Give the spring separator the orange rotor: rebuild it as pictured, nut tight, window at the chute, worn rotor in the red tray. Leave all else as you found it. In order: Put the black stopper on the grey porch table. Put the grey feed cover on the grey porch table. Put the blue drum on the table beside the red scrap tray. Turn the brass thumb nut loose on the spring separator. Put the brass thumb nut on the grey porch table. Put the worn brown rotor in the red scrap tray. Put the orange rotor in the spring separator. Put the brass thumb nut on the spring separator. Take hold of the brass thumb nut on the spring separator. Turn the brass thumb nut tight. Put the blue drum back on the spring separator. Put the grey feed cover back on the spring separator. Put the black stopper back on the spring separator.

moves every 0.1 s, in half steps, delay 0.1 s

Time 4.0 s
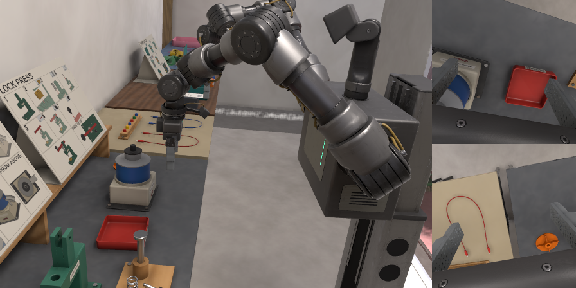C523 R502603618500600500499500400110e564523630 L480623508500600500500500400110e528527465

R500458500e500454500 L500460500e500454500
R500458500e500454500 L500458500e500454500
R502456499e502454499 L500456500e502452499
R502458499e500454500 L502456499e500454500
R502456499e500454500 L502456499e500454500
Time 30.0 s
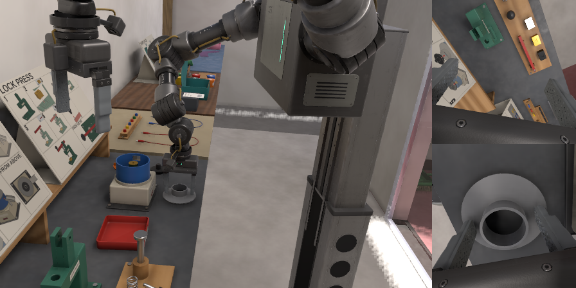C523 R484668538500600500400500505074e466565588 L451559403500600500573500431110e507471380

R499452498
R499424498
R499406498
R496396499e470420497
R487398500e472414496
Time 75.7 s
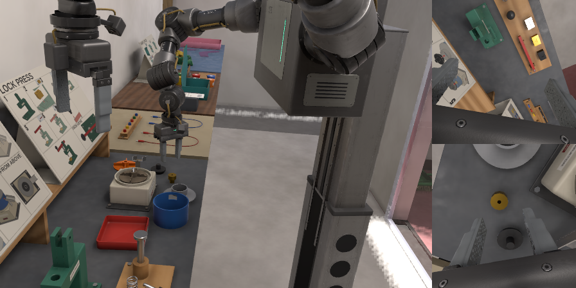C523 R473647562500600500422500438048e469544613 L451558403500600500573500431110e507471380

R433456433501496497500
R424478423501496497500
R420494420500496500492
R420504420500496500500
R424512425500496500500
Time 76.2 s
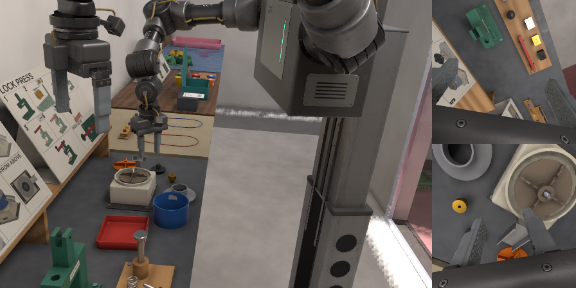C523 R456639545500600500424501435041e460536598 L451559402500600500573500431110e507471380

R448538447
R472564471499498503500
R491568490
R496552499
R501530502
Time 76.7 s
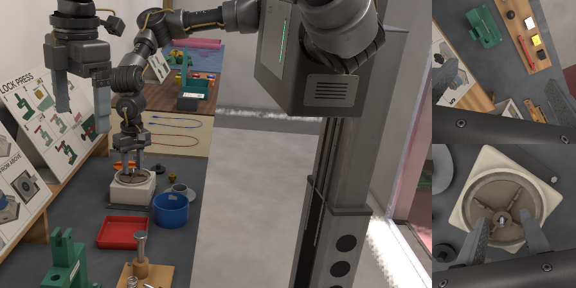C523 R446649535500600500425501434040e458543583 L451559402500600500573500431110e507471380

hold
hold
R501500502500500500478
hold
hold
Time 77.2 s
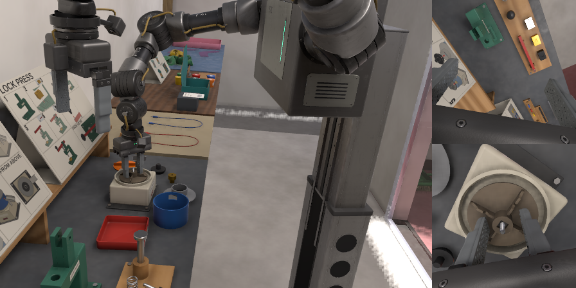C523 R446652535500600500425500434039e458545582 L451559402500600500573500431110e507471380

hold
hold
hold
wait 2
R497476499e494472500
R499446496e491452505
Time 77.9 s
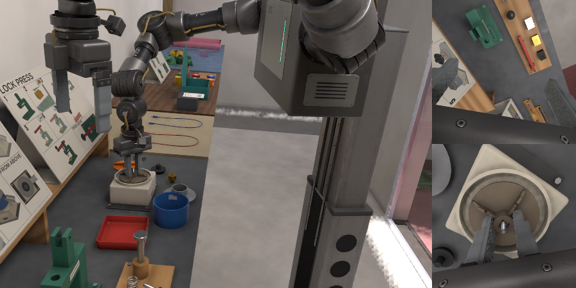C523 R447652536500600500425500434023e458545583 L451558403500600500573500431110e507471380

R499424475e489446491
R501424449
R504448413
R506480393
R507498381
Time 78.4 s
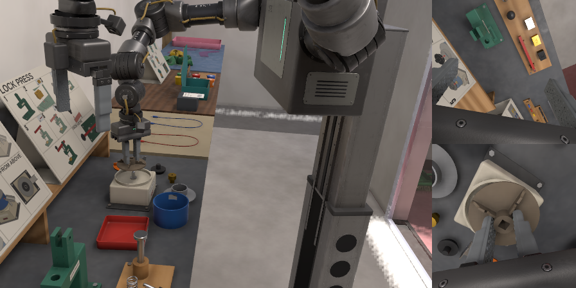C523 R447637527500600500425500434023e455535578 L451558403500600500573500431110e507471380

R506502379
R507502381
R508506384
R508526391
R506550400
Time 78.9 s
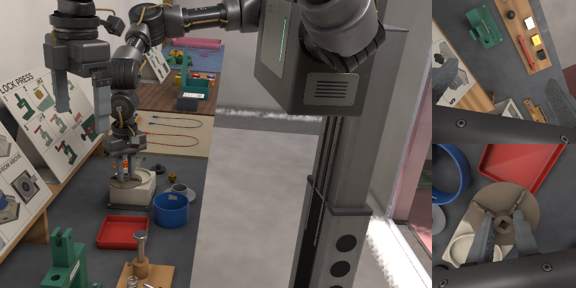C523 R448636497501600500425501434023e456538549 L451559403500600500573500431110e507471380

R504580427
R503598455
R501594483
R499574498
R497542505
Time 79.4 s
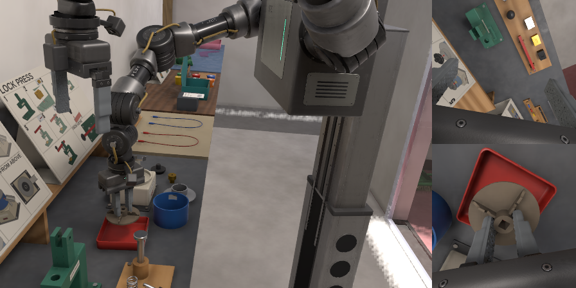C523 R450654481501600500425501434023e466552529 L451559402500600500573500431110e507471380

R499518503
hold
hold
R500526500
R500548500
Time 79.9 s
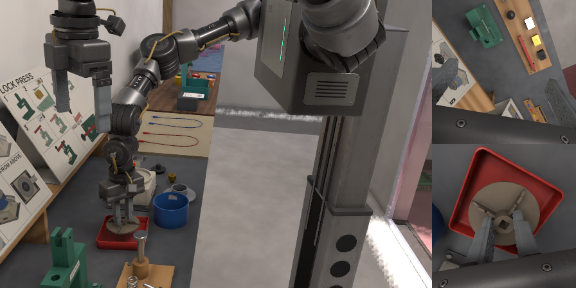C523 R449660481500600500425500434023e468555528 L451558402500600500573500431110e507471380

R503554501
R500538500
R500522500
R500510500
hold
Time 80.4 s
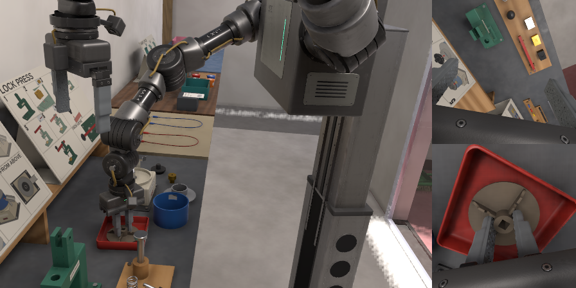C523 R449669481500600500425500434023e473562524 L451559402500600500573500431110e507471380

hold
R500504500500500500517
hold
hold
hold
hold
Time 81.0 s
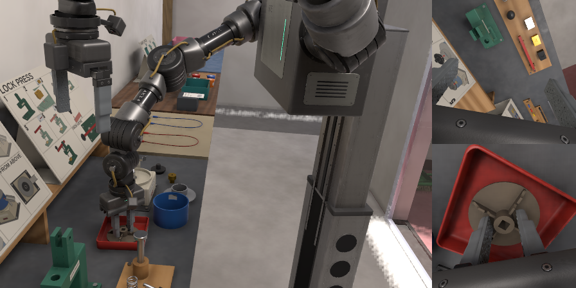C523 R449669481500600500425500434039e473562523 L451558403500600500573500431110e507471380

hold
R500486500
R500460500
R499430504
R497404511500502500500
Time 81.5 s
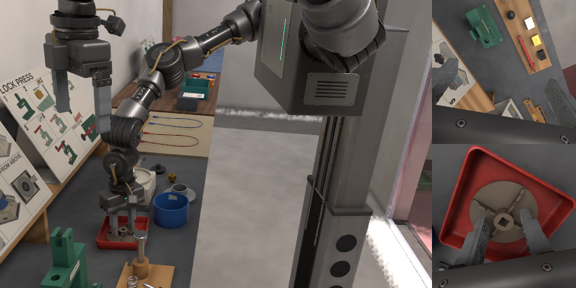C523 R449666481500600500425500434040e471560525 L451558402500600500573500431110e507471380

R496396526500510500500
R492400547500518500500
R487422573502526499500
R482446596501534497500
R480472609501540497500
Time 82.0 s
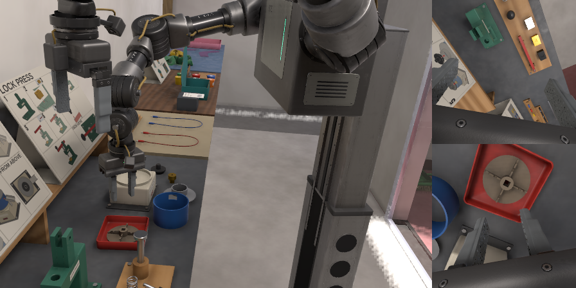C523 R448642489499600500419499442040e459543541 L451558402500600500573500431110e507471380

R478490612499540498500
R481500613500540500500
R480502611500540500500
R482504610500542500500
R480502611499542498500
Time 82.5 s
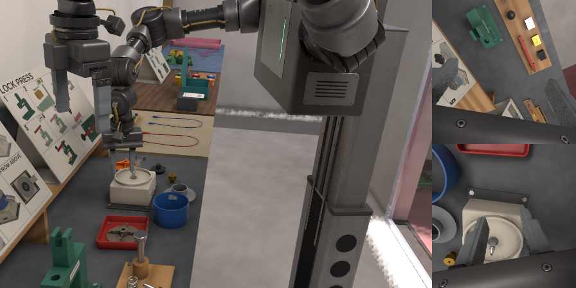C523 R442638517500600500404500473040e455540568 L451558403500600500573500431110e507471380

R480502611501540497500
R480502611502540499500
R480504611500540500500
R480502611500540500500
R480502609500540500500
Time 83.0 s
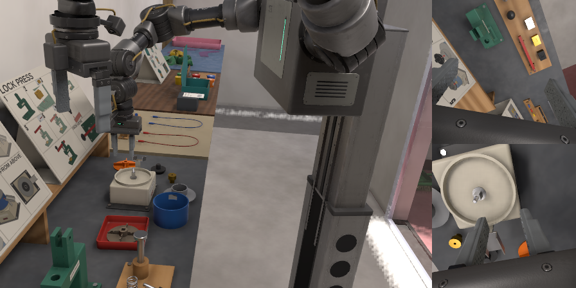C523 R437639544500600500400500508040e459540592 L451559403500600500573500431110e507471380

R480502609500540500500
R480506611500540500500
R480510611500540500500
R481526607500540500500
R482548598500536500500
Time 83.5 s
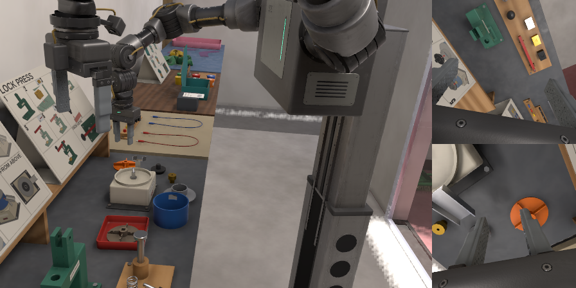C523 R432639572500600500409501542040e467540611 L451558403500600500573500431110e507471380

R485574580502528499500
R490596555503520501500
R493600532501512502500
R497584511
R500556500
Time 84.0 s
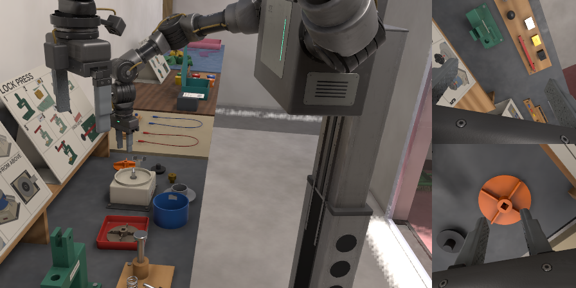C523 R429657590501600500421501561040e471550612 L451558403500600500573500431110e507471380

R501528497
hold
hold
hold
hold
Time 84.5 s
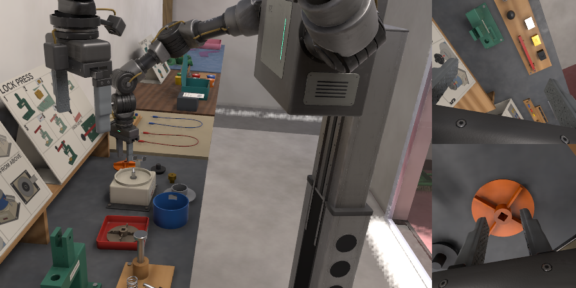C523 R429664590500600500421500562040e471555610 L451558403500600500573500431110e507471380

hold
hold
R497500499
hold
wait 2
R502516499
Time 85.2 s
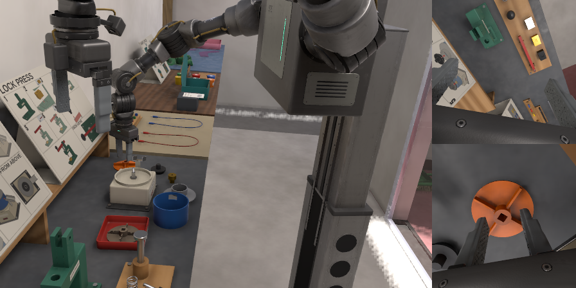C523 R428664590500600500421500562040e471555609 L451558403500600500573500431110e507471380

R504528499500502500500
R503534497
R499528498
R500518500
hold
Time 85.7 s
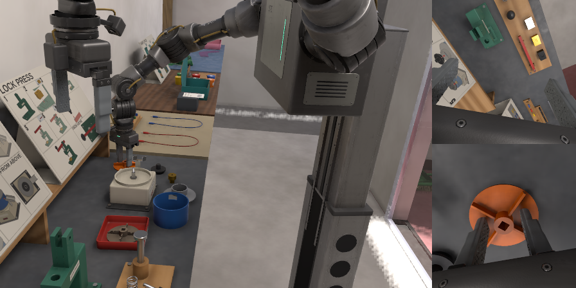C523 R429670589500600500422500562040e471559606 L451558403500600500573500431110e507471380

hold
R500502500500500500477
hold
hold
hold
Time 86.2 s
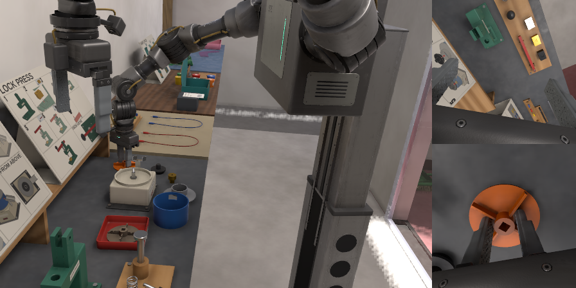C523 R429670589500600500422500562024e471559606 L451558403500600500573500431110e507471380

hold
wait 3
R500474500
R500442500
R500408500
R503392497
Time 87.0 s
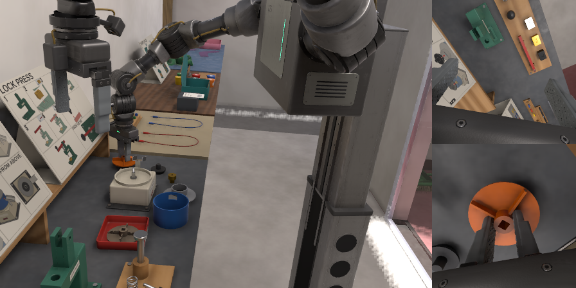C523 R429663589500600500422500562023e471555609 L451559403500600500573500431110e507471380

R507386481499502498500e497424537
R513394460501504497500
R522420430501506497500
R529446407499508498500
R537476390499510498500
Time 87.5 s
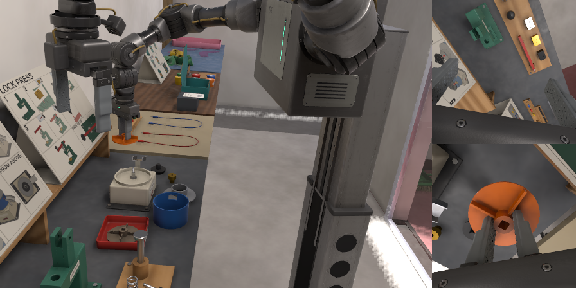C523 R432638580500600500424500565023e471540617 L451558403500600500573500431110e507471381

R539492385500510500500
R539502383500510500500
R537502384500510500500
R537502384499510498500e466508418
R537504390499510498500e467496414
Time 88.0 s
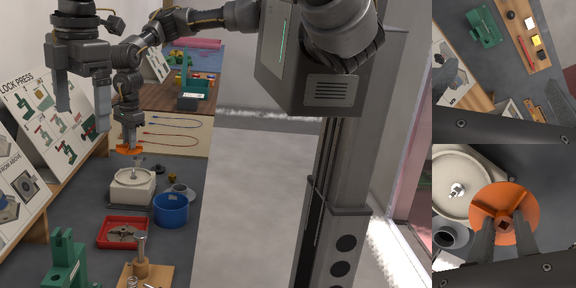C523 R441636551500600500430500571023e464542604 L451558403500600500573500431110e507471381

R529514413500508500500e475500426
R519524442500506500500e486508448
R508520472
R502510493
hold
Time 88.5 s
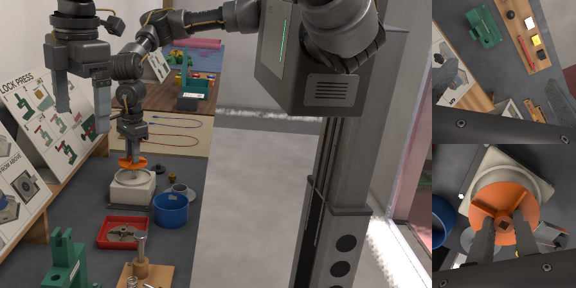C523 R446639535501600500434500575023e459543588 L451559402500600500573500431110e507471380

hold
hold
R499520498
R500538500
R501546502
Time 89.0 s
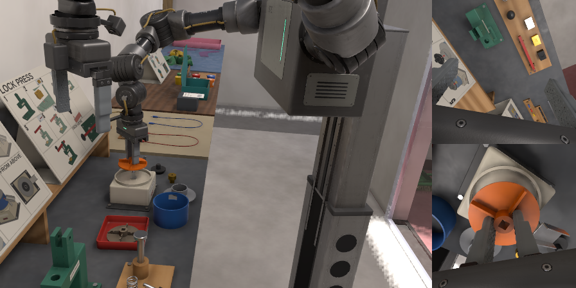C523 R446641535501600500434501575023e459544588 L451558402500600500573500431110e507471380

R499540503
R500532500
R502526499501498502500
R498524501
R498524501
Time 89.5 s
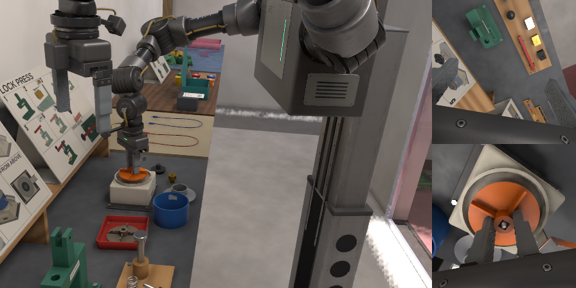C523 R447650536500600500433500574023e460550586 L451558403500600500573500431110e507471380

R498516501
hold
hold
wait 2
R498504501500500500517
hold
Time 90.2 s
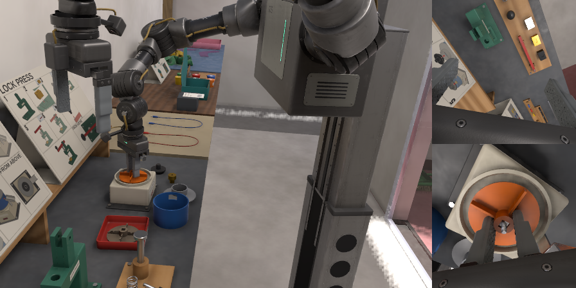C523 R447652536500600500433500574023e461552586 L451558403500600500573500431110e507471380

hold
hold
hold
hold
R502488499
